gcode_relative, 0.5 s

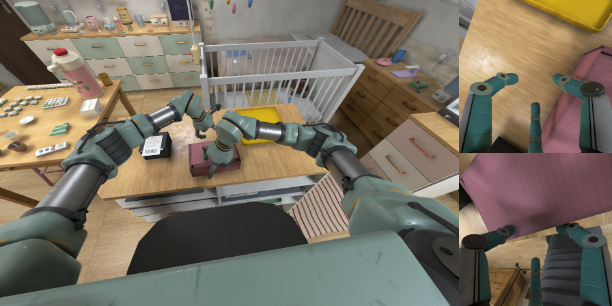R 438 6 92, 8 30 -95, -79 -56 -25, 77, tips 0 -46 147, 43 21 147, -40 23 147. L 652 4 78, 32 -24 -92, -55 -83 2, 64, tips 0 41 147, 35 -20 147, -34 -20 147. Base. Camera 101 -11 624, 59 -9 -80, -14 -99 0

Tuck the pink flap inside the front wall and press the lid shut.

T1 G91 G1 X-2.5 Y1.3 Z-7.8 A-2.3 B3.6 C1.6 S66.6
T1 M100 (thumb) 0.0 8.1 0.0
T1 M100 (index) -8.0 -3.1 0.0
T1 M100 (middle) 7.5 -3.8 0.0
T2 G91 G1 X-48.4 Y86.3 Z45.6 A-16.1 B7.3 C21.7 S35.3
T2 M100 (thumb) 0.0 -10.8 -2.8
T2 M100 (index) -12.5 6.9 -3.9
T2 M100 (middle) 11.4 7.0 -3.6
